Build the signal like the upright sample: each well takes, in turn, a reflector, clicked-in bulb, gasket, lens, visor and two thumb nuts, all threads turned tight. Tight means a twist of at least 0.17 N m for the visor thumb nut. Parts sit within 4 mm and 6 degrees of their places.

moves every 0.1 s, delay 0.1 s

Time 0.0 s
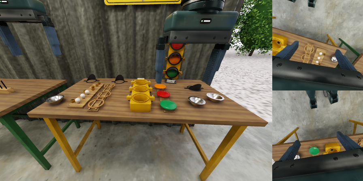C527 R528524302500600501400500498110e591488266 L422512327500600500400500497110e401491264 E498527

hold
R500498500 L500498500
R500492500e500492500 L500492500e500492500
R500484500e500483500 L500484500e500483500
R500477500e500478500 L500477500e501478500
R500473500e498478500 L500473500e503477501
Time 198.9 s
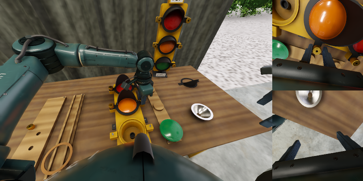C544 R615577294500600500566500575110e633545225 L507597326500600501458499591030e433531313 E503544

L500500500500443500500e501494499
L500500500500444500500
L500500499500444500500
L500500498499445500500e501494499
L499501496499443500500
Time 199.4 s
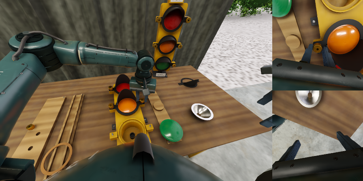C544 R615577293500600500566500575110e633545224 L507596326500600501400500509030e433529312 E503544

L499500497500444500500
L499500499500447500500e502493499
L499501497499466501471
hold
L499500499499498500500
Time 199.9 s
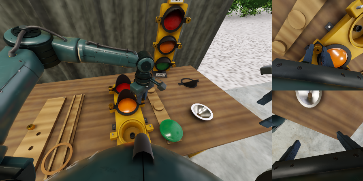C544 R615577294500600500566500575110e633545225 L507597326500600501426501433023e434526312 E503544

hold
L499500499499504500500
L499500499499524500500
L499500499499545500500e499505501
L499500499499555500500
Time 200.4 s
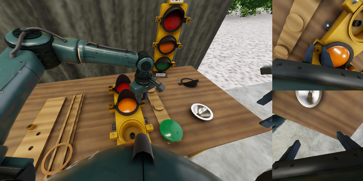C544 R615577294500600500566500575110e633545225 L507597326500600501413501452023e434526312 E503544

L499500499499557500500
L499500499499558500500e498507501
L498500499500557500500
L498500499500557500500e497503500
L498500499499557500500
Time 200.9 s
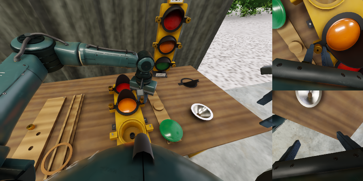C544 R615577294500600500566500575110e633545225 L507597326500600501414500551023e433530313 E503544

L497499499500557500500
L497499499500557500500e499506501
L497499500500558501500
L497499500500557501500e498502500
L497499500500557501500
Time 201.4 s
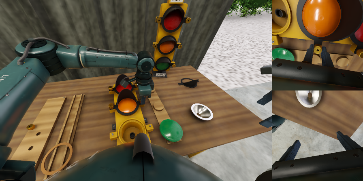C544 R615577294500600500566500575110e633545225 L508597325501600501501499600023e433532313 E503544

L497499501500557500500
L497499501500557500500e498502500
L497499501500557500500
L497499501500557500500
L497499502500557500500e499501500
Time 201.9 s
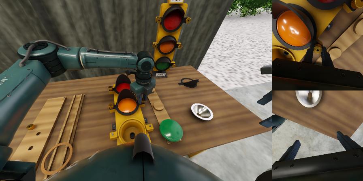C544 R615577294500600500566500575110e633545225 L507597325500600500587500549023e433534314 E503544

L497499502500556500500
L498499502501557500500
L498499502500557500500e498503500
L498499502500557499500
L499499502500556499500e499501500
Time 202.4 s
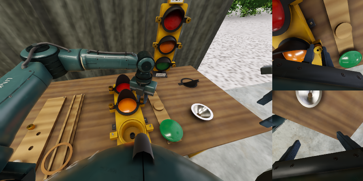C544 R615577294500600500566500575110e633545225 L507597325499600500586500449023e433536314 E503544

L499499502500553499500
L499499502500535499500
hold
hold
hold
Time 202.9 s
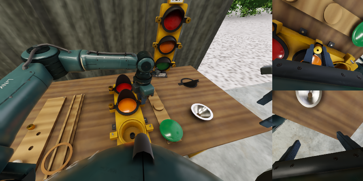C544 R615577294500600500566500575110e633545225 L507597325499600500541501409023e433537314 E503544

L500499501500500499510
L500499501500496499507
L500499501500476500500
L500500500500456500500e501497500
L500500500500446500500
L500500500500444500500
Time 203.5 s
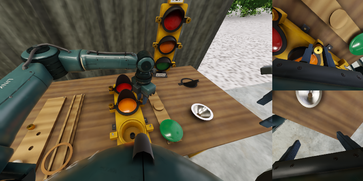C544 R615577294500600500566500575110e633545225 L507597325500600500569501428030e433537314 E503544

L500500500500444500500e501497500
L499500499500443500500
L499500497499444501500e499494499
L499501497499444501500
L500501498500444501500
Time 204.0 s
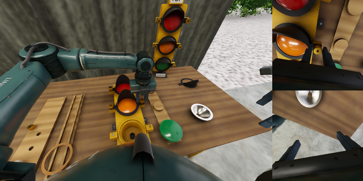C544 R615578294500600500566500575110e633546225 L507597326500600501597500524030e432535314 E503544

L499501497499444500500
L498500498499444500500e498495499
L499500500500443500500
L501500500500443501500
L501500500500444501500
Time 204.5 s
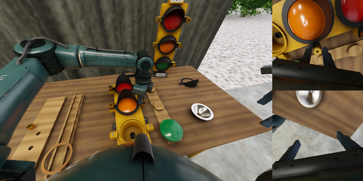C544 R615577294500600500566500575110e633545225 L507596326500600500528500596030e433532313 E503544

L500500500500444500500e500493499
L500500500500445500500
L500499500500445500500
L500500500500444500500
L500500500500444500500e501493499
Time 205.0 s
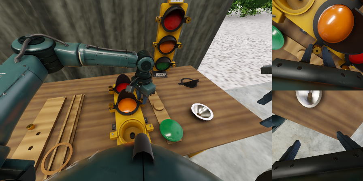C544 R615577294500600500566500575110e633545225 L507596326500600500431500572030e433530313 E503544

L500500500500443500500
L499500499499444501500
L499501496499445501500
L499501497500444500500e501494499
L499500499500447500500
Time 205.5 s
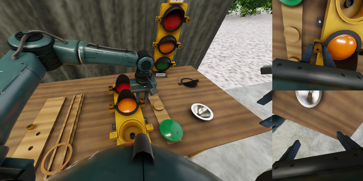C544 R615577294500600500566500575110e633545225 L507597326500600500403500477030e434528313 E503544

L499500497499467500471
L499501496499488501500
hold
hold
L499500499499504500500
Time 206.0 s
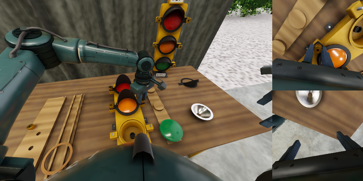C544 R615577294500600500566500575110e633545225 L507597326500600501426501432023e434526312 E503544

L499500499499524500500e500501500
L499500499500545500500
L499500499500554500500
L499500499500557500500e498505501
L499500499500557500500
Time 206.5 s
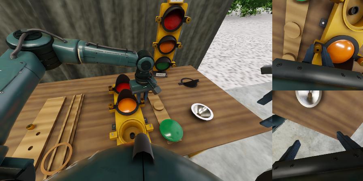C544 R615577294500600500566500575110e633545225 L507596326500600501402500480023e434528312 E503544

L498500499500558500500
L498500499500558500500e499506501
L498500499500557500500
L497500499500558500500
L497500499500558500500e497503500
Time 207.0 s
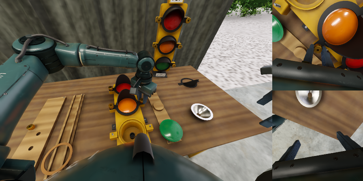C544 R615577294500600500566500575110e633545225 L507597326500600501433500574023e433531313 E503544

L497500499500557501500
L496500500500556501500
L496500500500557501500e497503500
L496500501500558501500e499502500
L496500501500557501500e499502500
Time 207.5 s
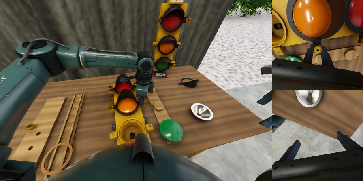C544 R615577294500600500566500575110e633545225 L507597325501600500531500595023e433533313 E503544

L497500501500557500500e498502500
L497500502500557500500
L497500502500557500500
L497500502501557500500
L498499502500557500500e499501500
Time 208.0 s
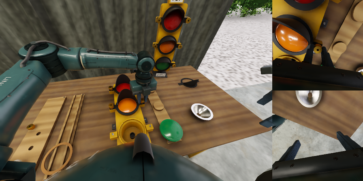C544 R615577294500600500566500575110e633545225 L507597325500600500598500521023e433535314 E503544

L498499502500556500500
L498499502500558499500
L499499502500558499500e499502500
L499499502500553499500
L499499502500534499500
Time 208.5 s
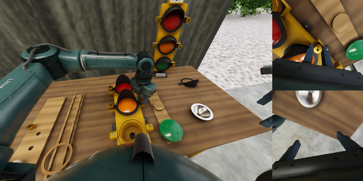C544 R615577294500600500566500575110e633545225 L507597325499600500567501425023e433536314 E503544

hold
hold
hold
L500499501500500499510
L500499501500495499507
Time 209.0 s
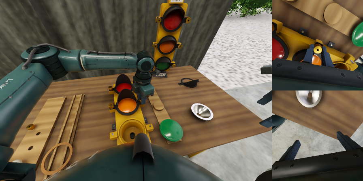C544 R615577294500600500566500575110e633545225 L507597325499600500542501409023e432537314 E503544

L500500501500476500500
L500500500500456500500e501497500
L500500500500446500500
L500500500500444500500
L500500500500444500500e502497500
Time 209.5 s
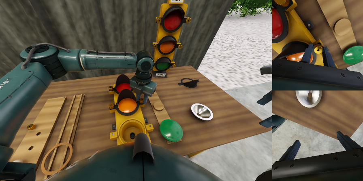C544 R615577294500600500566500575110e633545225 L507597326500600500588500453030e432536314 E503544

L500500498499444500500
L499500496499444501500e502496500
L498501498499444501500e502496500
L499501499500444501500
L499501497499444500500
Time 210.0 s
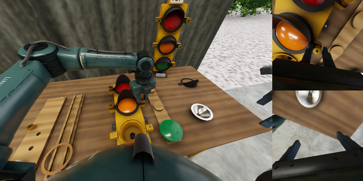C544 R615578294500600500566500575110e633545224 L507597326500600501585499553029e432535313 E503544

L499500496499444500500e499495499
L500500499500444500500e500493499
L500500501500444501500
L500500500500443500500
L500500500500443500500e500494499
